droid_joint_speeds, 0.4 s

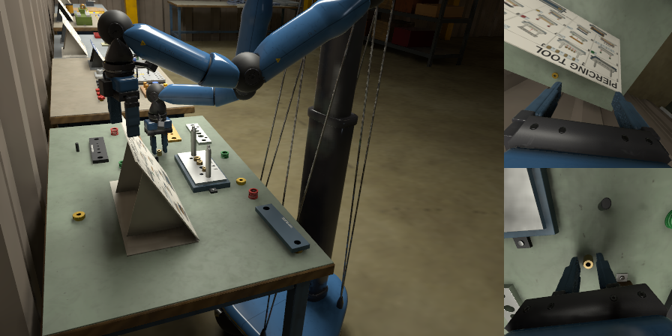R joints 41 -1 89 0 -88 58, 344 -441 24, 0 0 -100, 99 -14 0, 32. L joints -21 49 67 0 -115 21, 639 -3 326, 0 0 -100, 0 100 0, 94. Torso joints 845. Base. Camera 986 918 691, -57 -69 -44, -79 61 5

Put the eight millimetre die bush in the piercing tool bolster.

[0.00, 0.00, 0.01, 0.00, -0.01, 0.00, 1.00, 0.00, 0.00, 0.00, 0.00, 0.00, 0.00, 0.00, 0.000, 0.000, 0.000, 0.000]
